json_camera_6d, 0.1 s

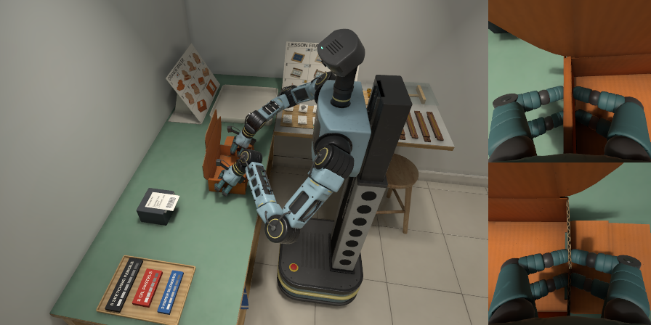R -48 -48 1516, -46 60 65, 13 -68 72, 0, tips 19 -6 107, 19 6 106, -19 6 107, -19 -7 107. L -109 107 1348, -61 56 56, 17 -60 78, 5, tips 19 10 108, 19 -11 108, -19 -9 106, -19 15 109. Base. Camera 1027, -3 -73 -68
{"right": {"position": [-0.048, -0.048, 1.516], "rotation": [-0.876, -0.421, -0.236, 0.133, -0.681, 0.720], "gripper": 0.000, "thumb": [0.019, -0.006, 0.107], "index": [0.019, 0.006, 0.106], "middle": [-0.019, 0.006, 0.107], "ring": [-0.019, -0.007, 0.107]}, "left": {"position": [-0.109, 0.107, 1.348], "rotation": [-0.773, -0.573, -0.273, 0.169, -0.601, 0.782], "gripper": 0.005, "thumb": [0.019, 0.010, 0.108], "index": [0.019, -0.011, 0.108], "middle": [-0.019, -0.009, 0.106], "ring": [-0.019, 0.015, 0.109]}, "base": [0.000, 0.000, 0.000]}

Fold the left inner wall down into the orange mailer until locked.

{"right": {"position": [-0.048, -0.047, 1.517], "rotation": [-0.876, -0.421, -0.237, 0.133, -0.682, 0.720], "gripper": 0.000, "thumb": [0.019, 0.004, 0.098], "index": [0.019, -0.010, 0.091], "middle": [-0.019, -0.009, 0.095], "ring": [-0.019, 0.008, 0.094]}, "left": {"position": [-0.109, 0.109, 1.350], "rotation": [-0.771, -0.575, -0.274, 0.160, -0.591, 0.790], "gripper": 0.000, "thumb": [0.019, 0.007, 0.106], "index": [0.019, -0.010, 0.107], "middle": [-0.019, -0.008, 0.105], "ring": [-0.019, 0.013, 0.106]}, "base": [0.000, 0.000, 0.000]}
